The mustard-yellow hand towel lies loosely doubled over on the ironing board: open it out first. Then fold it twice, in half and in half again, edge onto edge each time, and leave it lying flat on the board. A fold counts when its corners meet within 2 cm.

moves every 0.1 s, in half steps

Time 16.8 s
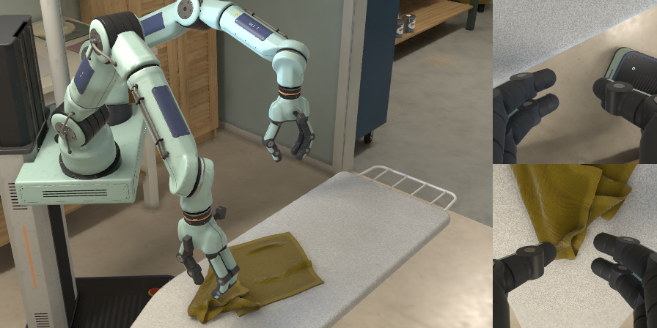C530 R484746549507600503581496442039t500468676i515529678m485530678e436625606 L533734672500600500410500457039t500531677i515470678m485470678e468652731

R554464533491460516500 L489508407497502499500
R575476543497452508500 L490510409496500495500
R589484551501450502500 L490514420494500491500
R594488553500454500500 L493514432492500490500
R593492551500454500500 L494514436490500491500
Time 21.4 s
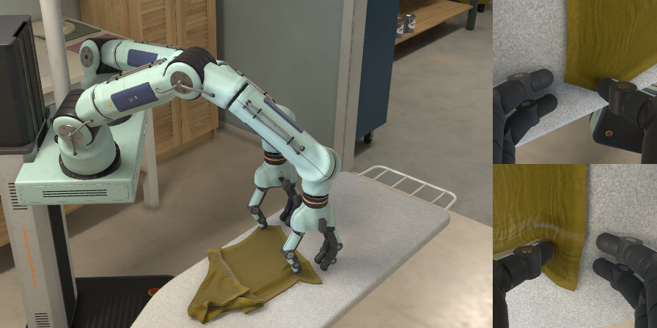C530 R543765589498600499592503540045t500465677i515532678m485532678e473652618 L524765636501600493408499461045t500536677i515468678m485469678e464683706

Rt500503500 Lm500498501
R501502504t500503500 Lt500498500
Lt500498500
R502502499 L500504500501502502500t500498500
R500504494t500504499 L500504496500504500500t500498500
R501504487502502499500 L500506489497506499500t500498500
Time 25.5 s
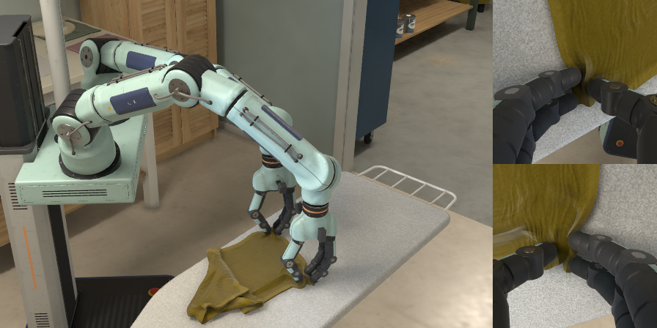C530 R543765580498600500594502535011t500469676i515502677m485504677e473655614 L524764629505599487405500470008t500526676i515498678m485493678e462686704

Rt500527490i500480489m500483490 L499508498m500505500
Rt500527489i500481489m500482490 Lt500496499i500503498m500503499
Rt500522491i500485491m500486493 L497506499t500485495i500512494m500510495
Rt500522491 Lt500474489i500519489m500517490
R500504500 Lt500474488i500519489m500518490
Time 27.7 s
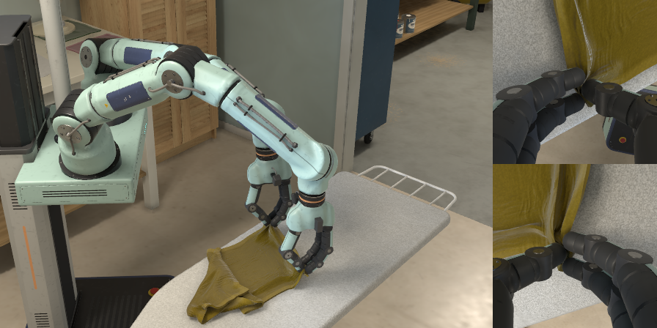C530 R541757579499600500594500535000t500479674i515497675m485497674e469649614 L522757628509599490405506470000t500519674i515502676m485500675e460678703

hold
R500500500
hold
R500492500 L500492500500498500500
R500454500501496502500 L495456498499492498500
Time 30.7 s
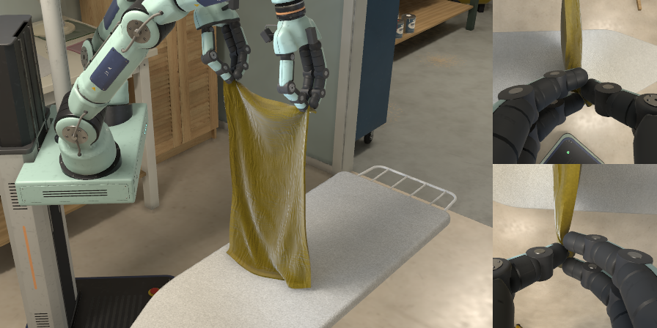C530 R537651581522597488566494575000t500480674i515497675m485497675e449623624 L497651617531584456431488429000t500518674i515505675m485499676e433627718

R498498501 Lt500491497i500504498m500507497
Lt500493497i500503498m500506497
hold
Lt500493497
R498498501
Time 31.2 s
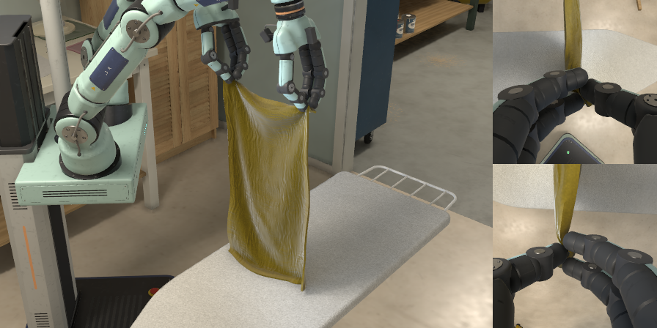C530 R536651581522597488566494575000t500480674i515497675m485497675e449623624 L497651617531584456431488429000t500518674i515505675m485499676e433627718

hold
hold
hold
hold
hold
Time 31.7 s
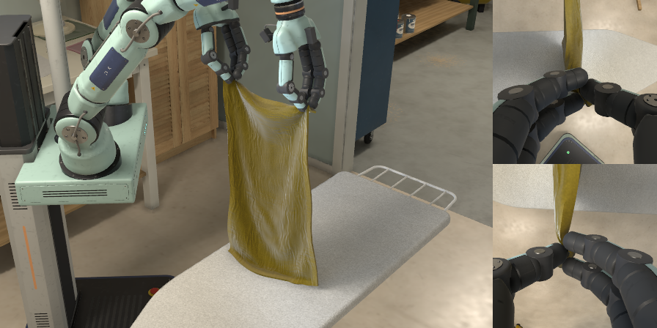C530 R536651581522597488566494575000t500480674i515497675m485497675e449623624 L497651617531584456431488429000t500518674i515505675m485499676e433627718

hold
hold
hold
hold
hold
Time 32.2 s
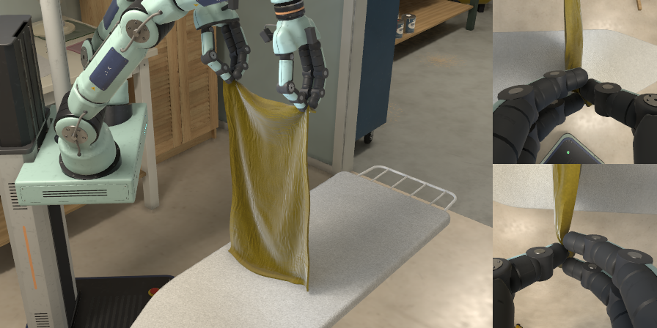C530 R536651581522597488566494575000t500480674i515497675m485497675e449623624 L497651617531584456431488429000t500518674i515505675m485499676e433627718

hold
hold
hold
hold
hold
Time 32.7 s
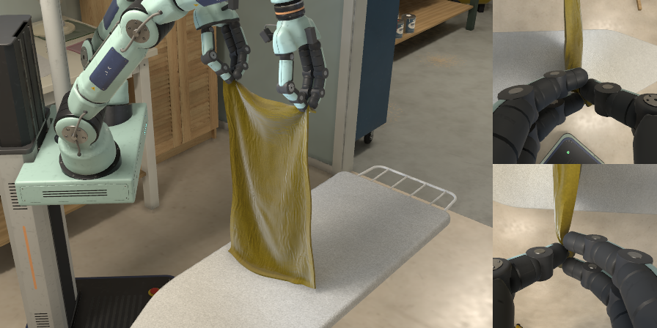C530 R536651581522597488566494575000t500480674i515497675m485497675e449623624 L497651617531584456431488429000t500518674i515505675m485499676e433627718

hold
hold
hold
hold
hold
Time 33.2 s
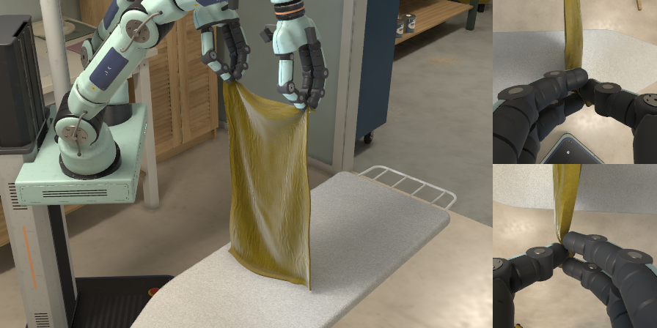C530 R536651581522597488566494575000t500480674i515497675m485497675e449623624 L497651617531584456431488429000t500518674i515505675m485499676e433627718

hold
hold
hold
hold
hold
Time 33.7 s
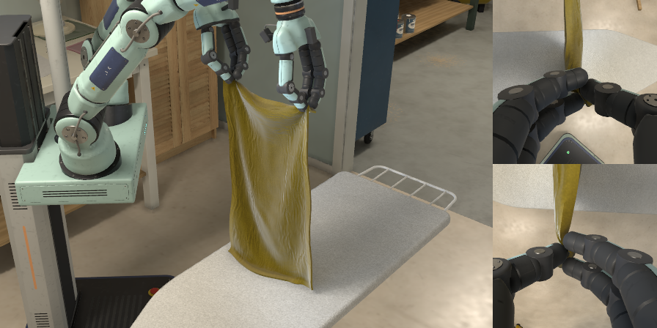C530 R536651581522597488566494575000t500480674i515497675m485497675e449623624 L497651617531584456431488429000t500518674i515505675m485499676e433627718

hold
hold
hold
hold
hold
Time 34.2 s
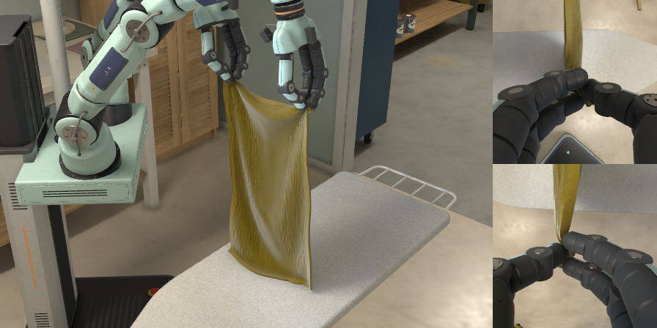C530 R536651581522597488566494575000t500480674i515497675m485497675e449623624 L497651617531584456431488429000t500518674i515505675m485499676e433627718

hold
hold
hold
hold
hold
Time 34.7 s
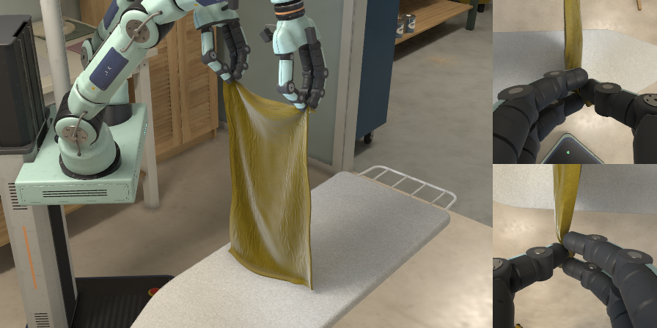C530 R536651581522597488566494575000t500480674i515497675m485497675e449623624 L497651617531584456431488429000t500518674i515505675m485499676e433627718

hold
hold
hold
hold
hold
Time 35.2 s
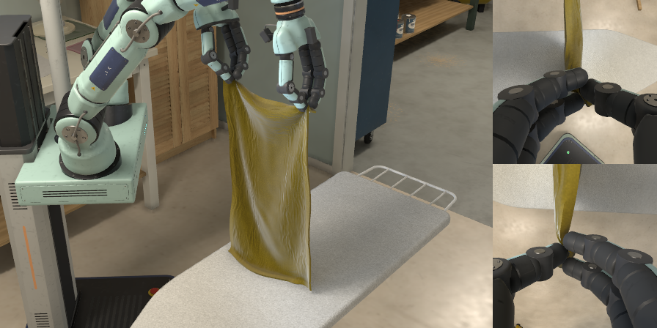C530 R536651581522597488566494575000t500480674i515497675m485497675e449623624 L497651617531584456431488429000t500518674i515505675m485499676e433627718

hold
hold
hold
hold
hold
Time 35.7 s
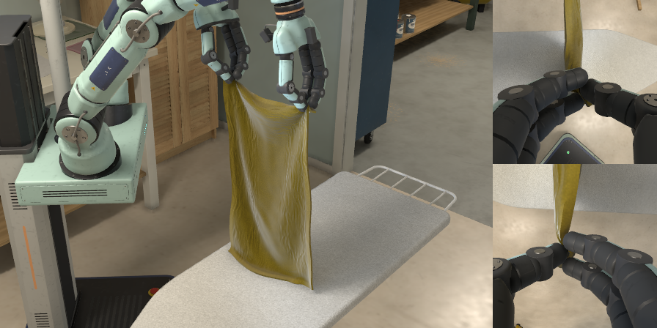C530 R536651581522597488566494575000t500480674i515497675m485497675e449623624 L497651617531584456431488429000t500518674i515505675m485499676e433627718

hold
hold
hold
hold
R498496501 L499494503
R498492501497500499500 L499492503
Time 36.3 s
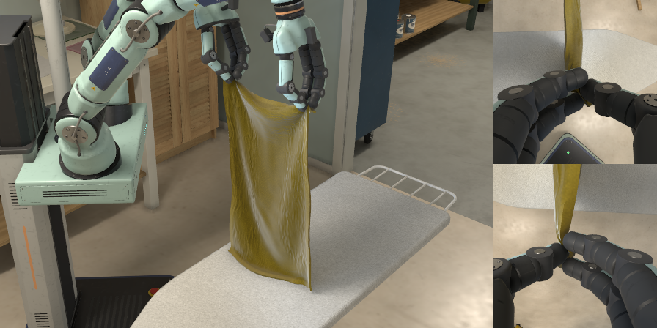C530 R536651581522597488566494575000t500480674i515497675m485497675e449623624 L497651617531584456431488429000t500518674i515505675m485499676e433627718

R498490501 L497490503497500499500
R499490503499500498500 L497488503
R499492503499500498500 L497488503t500491497i500504498m500508497
R498492501 L498490501t500492497m500507497
R498492501499500498500 L498490501497500499500i500503498
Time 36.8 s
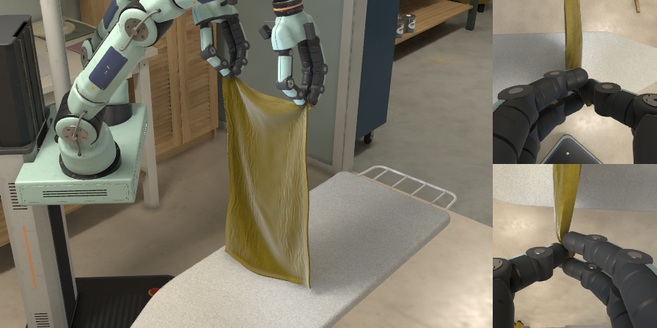C530 R536649581523596487566494575000t500480674i515497675m485497675e448622625 L496649617532583455431488429000t500517674i515505675m485499676e432626718

R498492501 L499488503i500503499
R497490503497500499500 L498488505t500491496i500504498m500508496
R498490501497500499500 L499490503499500498500t500492497
R498492501499500498500 L498490501497500499500i500503498m500507497
R498492501499500498500 L498488501
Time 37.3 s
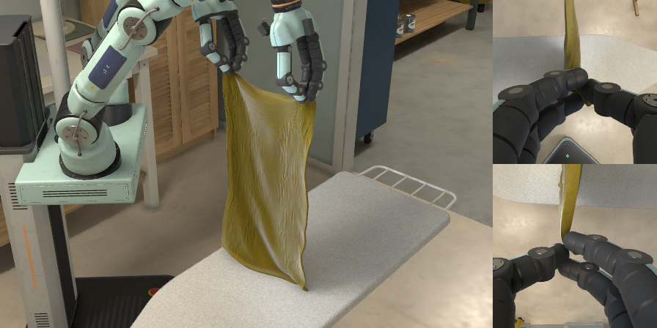C530 R536647581525596486566494575000t500483673i515497676m485492673e447621625 L496646617533582453431487429000t500517675i515505675m485499676e432625719

R499492503 L499490503t500490496i500505498m500509496
R499494503499500498500 L499494503t500493497i500503499m500507497
hold
R498496501 Li500503498
Lt500491496i500504497m500508496
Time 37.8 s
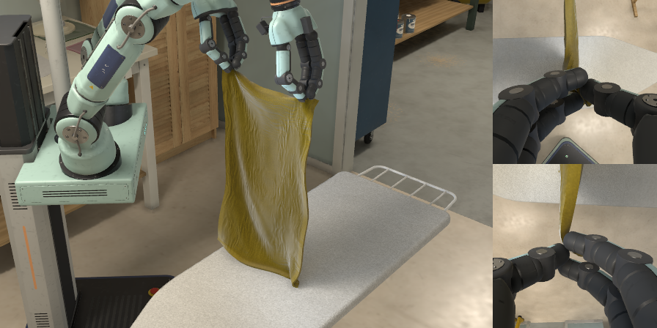C530 R536646581526596486566493575000t500483673i515497676m485492673e446620625 L496645618533582453431487429000t500517675i515504675m485499677e432625719

Lt500488495i500506496m500511495
Lt500493497i500503499m500507497
Li500503499
hold
Lt500491496i500504497m500509496
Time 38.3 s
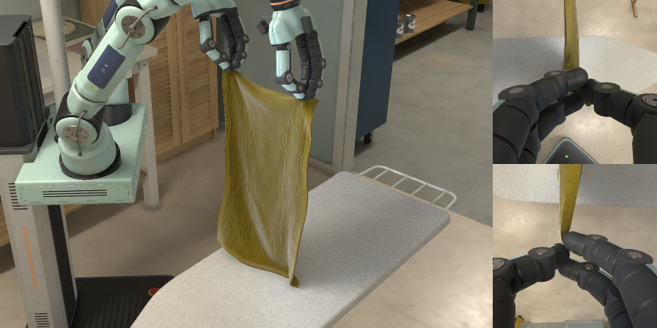C530 R536646581526596486566493575000t500483673i515497676m485492673e446621625 L496645618533582453431487429000t500517675i515505675m485499677e432625719

Lt500493497i500503498m500507496
hold
Lm500507497
hold
hold
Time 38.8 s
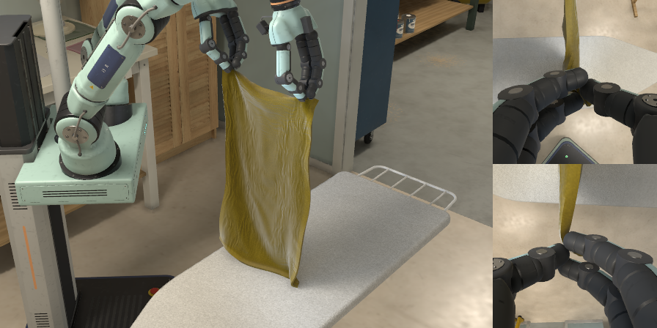C530 R536646581526596486566493575000t500483673i515497676m485492673e446621625 L496645618533582453431487429000t500517675i515505675m485499677e432625719

hold
hold
hold
hold
hold
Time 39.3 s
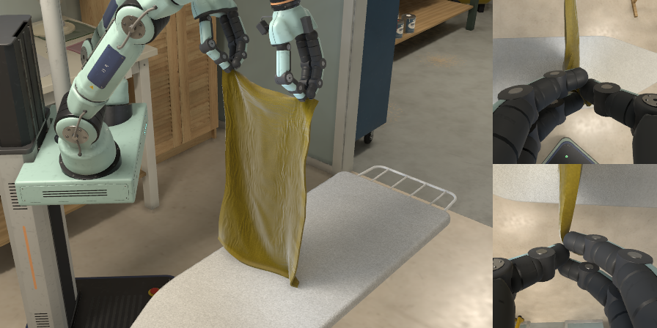C530 R536646581526596486566493575000t500483673i515497676m485492673e446621625 L496645618533582453431487429000t500517675i515505675m485499677e432625719

hold
hold
hold
hold
hold
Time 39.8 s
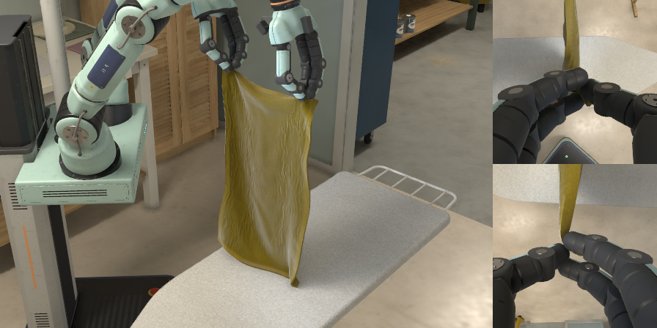C530 R536646581526596486566493575000t500483673i515497676m485492673e446621625 L496645618533582453431487429000t500517675i515505675m485499677e432625719

hold
hold
hold
hold
hold
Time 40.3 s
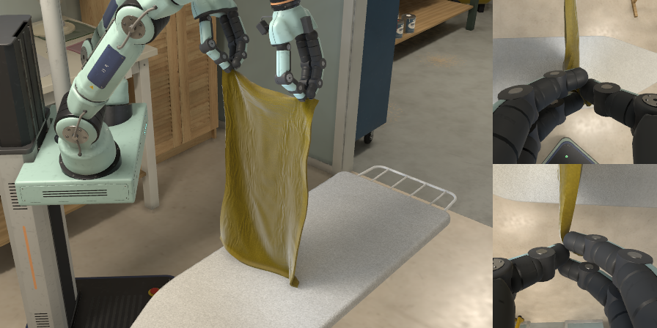C530 R536646581526596486566493575000t500483673i515497676m485492673e446621625 L496645618533582453431487429000t500517675i515505675m485499677e432625719

hold
hold
hold
hold
hold
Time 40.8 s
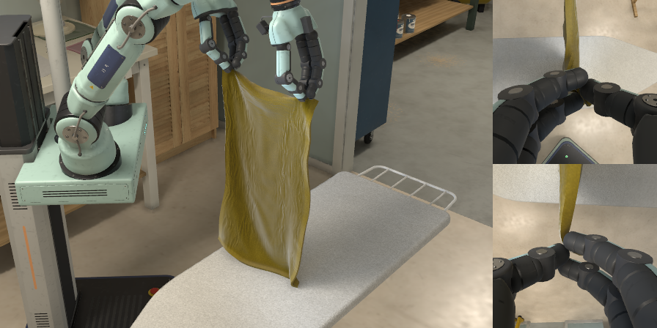C530 R536646581526596486566493575000t500483673i515497676m485492673e446621625 L496645618533582453431487429000t500517675i515505675m485499677e432625719

hold
hold
hold
hold
hold
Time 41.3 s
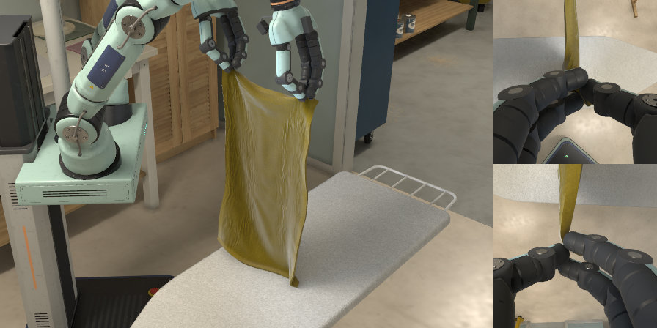C530 R536646581526596486566493575000t500483673i515497676m485492673e446621625 L496645618533582453431487429000t500517675i515505675m485499677e432625719

hold
hold
hold
hold
hold
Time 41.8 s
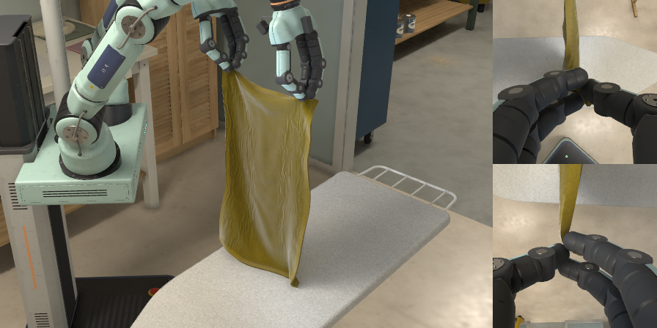C530 R536646581526596486566493575000t500483673i515497676m485492673e446621625 L496645618533582453431487429000t500517675i515505675m485499677e432625719

hold
hold
hold
hold
hold
hold
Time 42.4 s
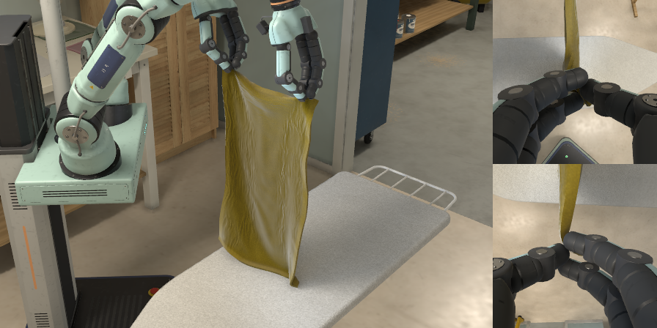C530 R536646581526596486566493575000t500483673i515497676m485492673e446621625 L496645618533582453431487429000t500517675i515505675m485499677e432625719

hold
hold
hold
hold
hold
hold
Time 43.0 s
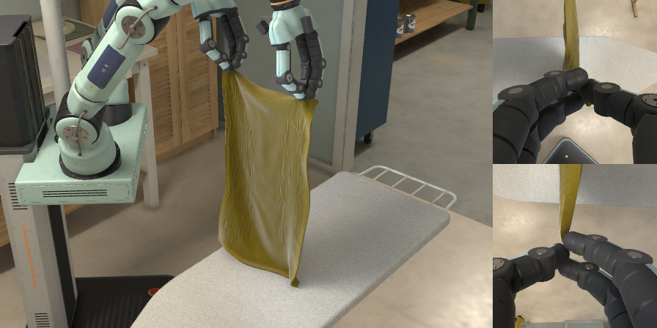C530 R536646581526596486566493575000t500483673i515497676m485492673e446621625 L496645618533582453431487429000t500517675i515505675m485499677e432625719

R512490515499498496500 L511500513501500497500
R527484530496498491500 L526504528504500499500
R543484550497498488500 L545512549506498500500t500491496i500504498m500508496
R555490562500500489500 L558524559511498500500
R559516563503500497500 L558540559514498503500
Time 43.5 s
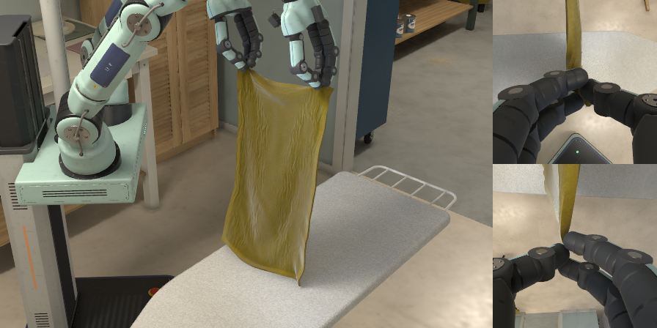C530 R546644592533593485565489575000t500483673i515497676m485492673e448620629 L506649628534585459432492428000t500517674i515505675m485499677e435625723

R554540556505500502500 L554552556517498506500t500492497
R548560550506498504500 L548560552517500506500t500491496
R545566549506498504500 L544562547516500507500t500488495i500506497m500511495
R544566551506498504500 L543562550514498507500t500486494i500508496m500513494
R547564553505500502500 L546564551514498509500t500483492i500510494m500515492
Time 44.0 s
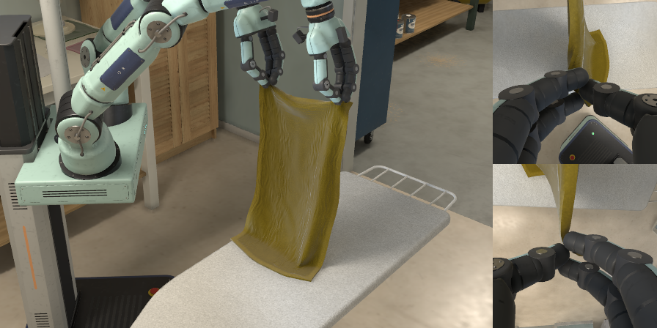C530 R559660606529595490565488575000t500483673i515497676m485492673e457626633 L519666642528592471433498426000t500516674i515505674m485499677e443629725

R546566551504500500500 L546566551513498510500t500480490i500512493m500517490
R546566551503498501500 L545564549512498508500t500481491i500511494m500517491
R544566551503498501500 L542562548512498508500t500486494i500507496m500513493
R546566551503498501500 L545564549512498508500t500484492i500509495m500515492
R545566549 L545564549510498509500t500488495i500505497m500512494
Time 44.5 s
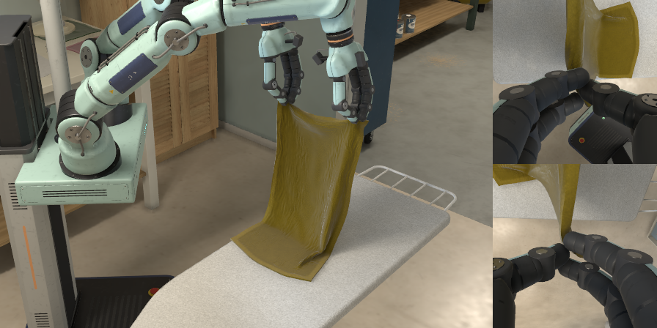C530 R570677619528596493564487575000t500483673i515497676m485492673e466632637 L530682654522596481434500425000t500516674i515506674m485499677e453637726

R545568549502498499500 L542566548510498509500t500493497i500502499m500508496
R544568551504498499500 L542564548509498507500
R543568550504498499500 L542566546509498505500
R544568547502498499500 L542566546506498504500
R543568550502496499500 L542566548505498502500
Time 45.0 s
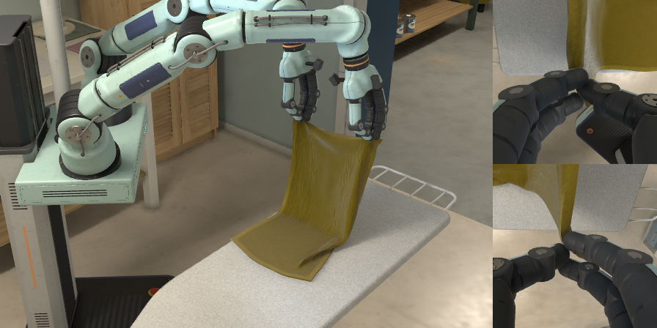C530 R582696632528596495563485576000t500483673i515497676m485492673e475642643 L542700666516598489435502424000t500516674i515505675m485499677e462645728

R544568551 L542566548t500490496i500505497m500510495
R543568550501498497500 L541566548503498501500t500491497i500504498
R545568549502498495500 L541564548t500490496i500505497
R545568549502498493500 L542564548502498499500t500487495i500507497m500512494
R545568549503498490500 L542566548t500485493i500509495m500515492
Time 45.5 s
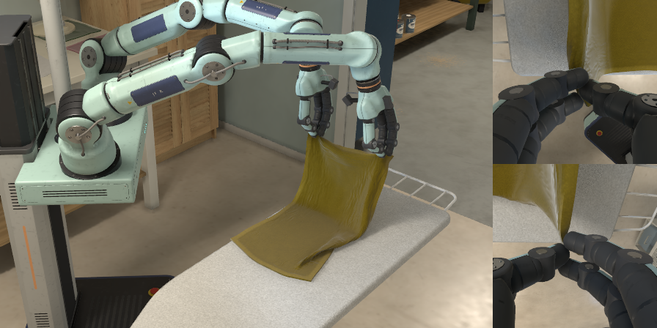C530 R595717647531595498561482577000t500483673i515497676m485492673e485656649 L555720681515599492436503423000t500516674i515505675m485499677e469651734

R544568551502498488500 L542566548t500482491i500511494m500517491
R543568550501498487500 L542566548502498499500t500479489i500513492m500519489
R541570550501498487500 L542566546t500478489i500513492m500520489
R540574547501498487500 L539568545501498497500t500480490i500511493m500518490
R539576545503496486500 L538570541t500485493i500508495m500515492
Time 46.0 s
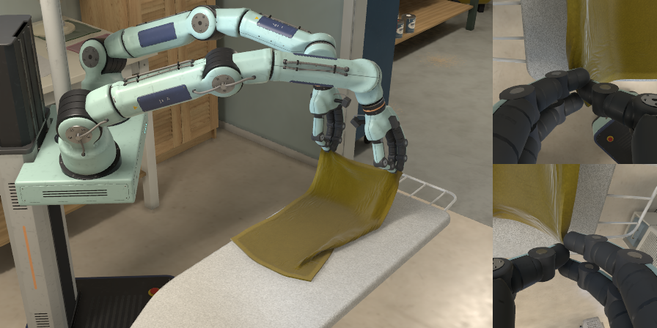C530 R607736660541591500557475578000t500483673i515497676m485492673e489666655 L566738693516599493437504422000t500515674i515506674m485499677e476661739

R538576541503496486500 L534570538499498498500t500483492i500510494m500517491
R534578536501498487500 L531570535499496498500i500509494m500516491
R528574532501498487500 L526564528i500510494m500517491e518540519
R520564524500498489500 L519556521499498498500t500480490i500512493m500519490
R510554509500498496500 L506548509i500511493
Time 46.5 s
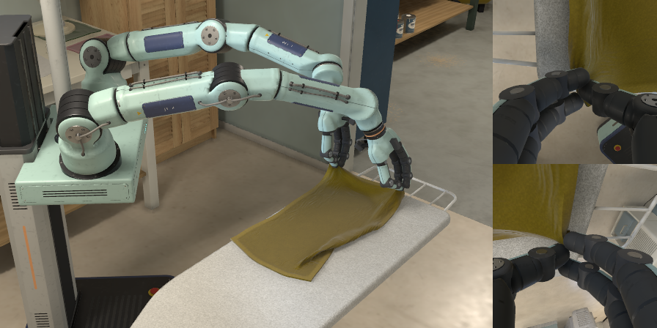C530 R614755668549587501553469579000t500483673i515497676m485492673e493677658 L573755701517598493439504421000t500515674i515506674m485499677e482673743

R499546496500498500500 L496542495501498502500t500485493i500508496m500515492
R491534488499500503500 L492534490t500490496i500504498m500511495
R489522489500500504500 L492522490501500502500t500494497i500501499m500508496
R493510494 L493508494
hold
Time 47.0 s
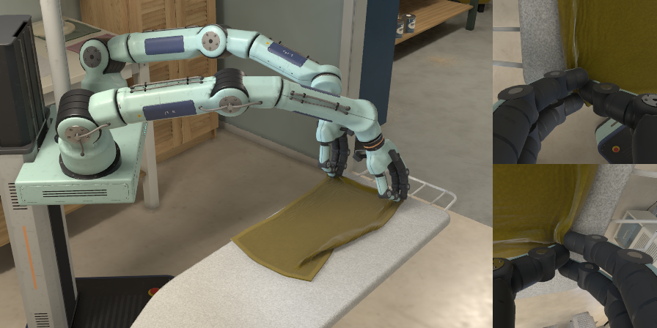C530 R613762666548588502553470580000t500483673i515497676m485492673e494681657 L571762699515599493439504421000t500516674i515505674m485499677e482676742

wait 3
Rt500518492i500484491m500490495 Li500502499
Rt500512496i500494495m500500499 Lt500498499i500494501m500500498
Rt500499501i500514501m500517503 Lt500506501i500483503m500485501
Rt500489503i500527502m500525504 Lt500512503i500477503m500477501
Rt500486504i500526503m500530505 Lt500514503i500475503m500475501
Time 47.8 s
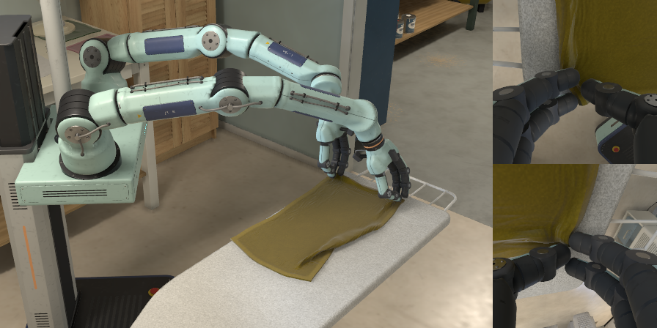C530 R613762666547588502553470580002t500482674i515508676m485505675e494681657 L571762699515599493439504421008t500520675i515492676m485488677e482676742

R500500500i500521502m500523503 Lt500509502i500481502m500484501
Rt500496501i500509500 Lt500503500m500493500
Ri500503500m500505500
Rt500499500
hold
hold
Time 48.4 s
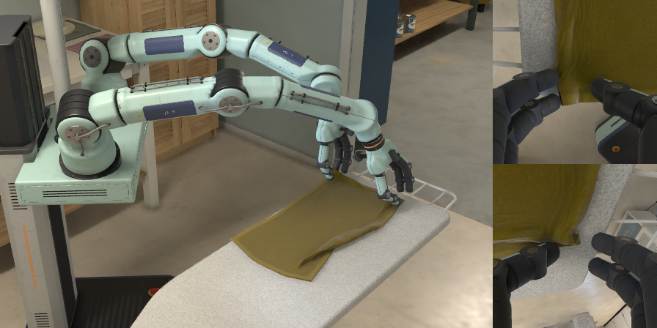C530 R613762666547588502553470580033t500472676i515527678m485527678e494681657 L571762699515599493439504421033t500528676i515473678m485473678e482676742

R497502497500502504500 L496490501503500501500
R495504493498502507500 L490480502504500505500
R498504490t500499501 L486476503502500506500
R503504490500500500500 L484480504502500506500
R507504491500500496500t500498501 L484482502503500507500
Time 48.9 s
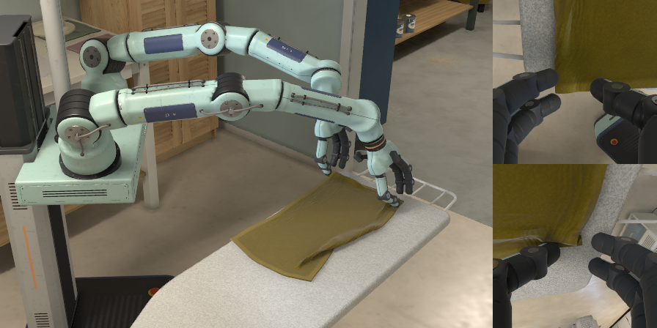C530 R612763665545589501554472579032t500473676i515527678m485527678e494684658 L568758700512599495439504421033t500528676i515473678m485473678e481674741

R510502492500500494500 L481482501503500507500
R513504490500500494500 L481484501503500507500
R516502487500500494500t500497501 L480484504503500507500
R520502486499500492500 L482486503503500507500
R518502484499500492500t500497501 L483486500503500507500
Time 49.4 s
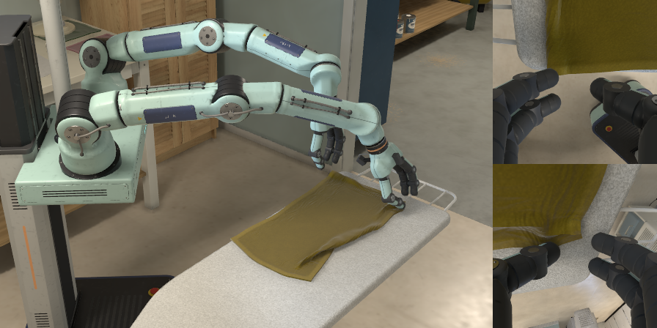C530 R616763662550587500553470579032t500472677i515527678m485527678e494685657 L563753700505600498439502421033t500528676i515473678m485473678e480672741

R511502489 L489490500
Rt500497501 L496498500
R504502499t500496501
hold
hold
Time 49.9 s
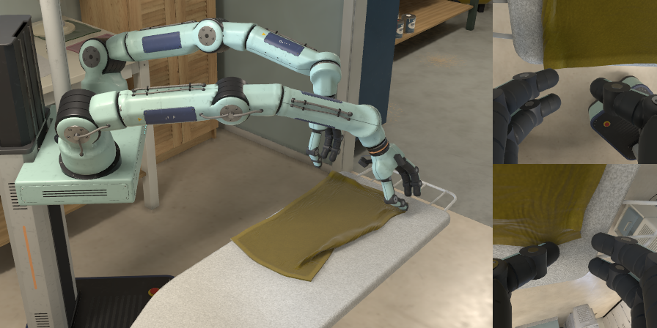C530 R617762661551586500552469579033t500471677i515527678m485527678e494686656 L562752700504600499439501421033t500528676i515473678m485473678e480671740

R500486496499498498500 L486484497503504501500
R499468492 L467468492504508505500
R490450487501500502500t500498500 L446456483502514506500
R479444480500500506500t500502499 L430456476501518504500
R461448466500502515500 L420458467501522502500
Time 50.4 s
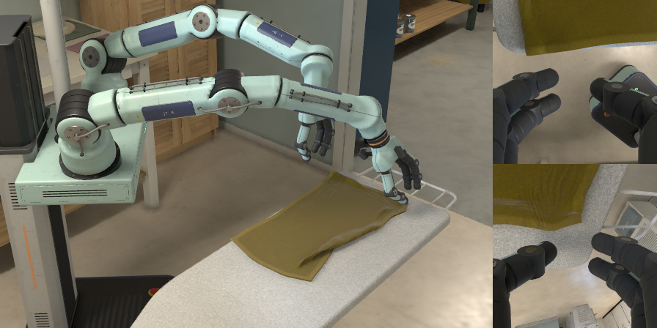C530 R615754658550587500552470580036t500469677i515527678m485527678e493678654 L551744697501600500432501427033t500528676i515473678m485473678e475658741

R440456453501508525500 L413466459501526502500
R429464444502510532500 L414474452501526502500e465440503
R423474440502510533500t500501500 L419480452501526502500
R422484438502508533500 L419484448501528502500
R422490438499504530500 L416486445500530500500
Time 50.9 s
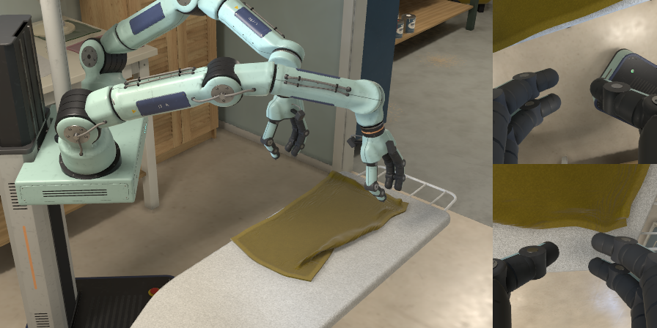C530 R599746645529596498563482575034t500471676i515527678m485527678e490669647 L531738686501600501417501444033t500528676i515473678m485473678e465642741

R425496439500502528500 L414488441500532500500
R428500442501502525500 L416488439499534503500
R432500443502500521500 L420490435499536503500
R434502442502500521500 L424492433500536500500
R445500453502500516500 L434496442500530500500
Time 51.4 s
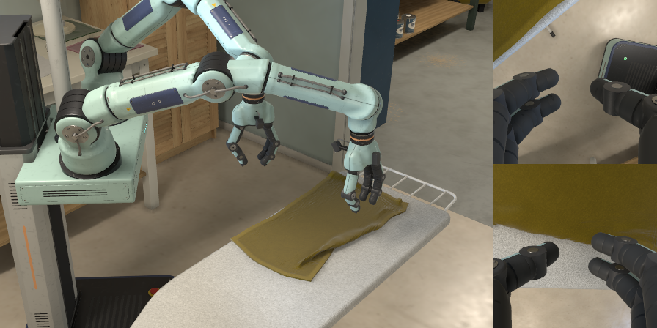C530 R578745628506600499566496575033t500471676i515527678m485527678e486663638 L507735667501600500403501475033t500528676i515473678m485473678e457635735

R461500466502500510500 L451498457501524502500
R477500481500500506500 L474500478501514502500
L490500491
hold
hold
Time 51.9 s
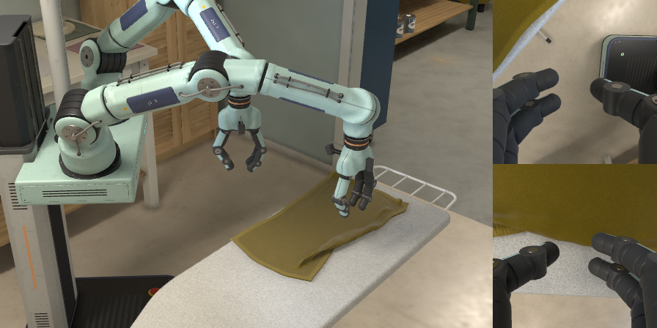C530 R572745623501600500567499575033t500471676i515527678m485527678e484661635 L500735661501600501401501487033t500528676i515473678m485473678e455635731

R491502488503500497500
R481502473508500493500
R469506454513500490500
R462512448516500487500
R461520444516502487500
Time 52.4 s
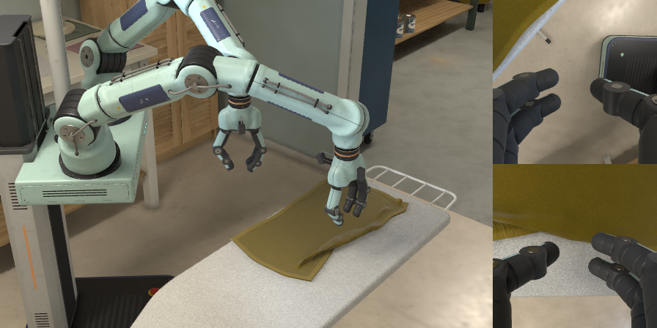C530 R566747615508599508566489574033t500471676i515527678m485527678e477653625 L500735661500600501401500486033t500528676i515473678m485473678e455635731

R462526448516502487500
R465540456513500489500
R471548464510500492500
R480550478
R489546489
